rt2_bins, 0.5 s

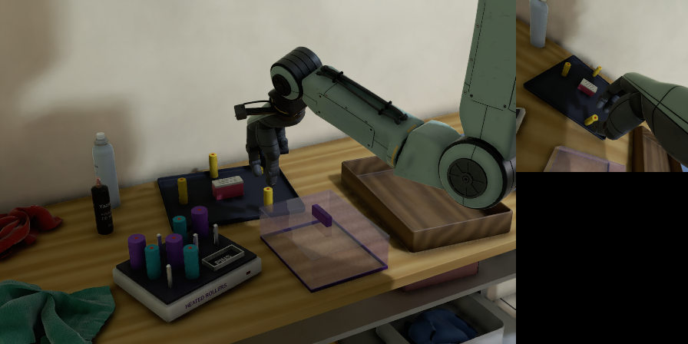R 547 60 95, -1 1 -100, 95 -30 -1, 29, tips 19 32 149, 31 80 150, 8 81 150, -13 49 80. Base. Camera -453 753 691, 75 -50 -44, -57 -82 -3

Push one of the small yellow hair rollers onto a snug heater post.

0 131 125 112 128 128 128 194 128 129 128 128 126 127 128 128 128 128 128 128 128 128 128
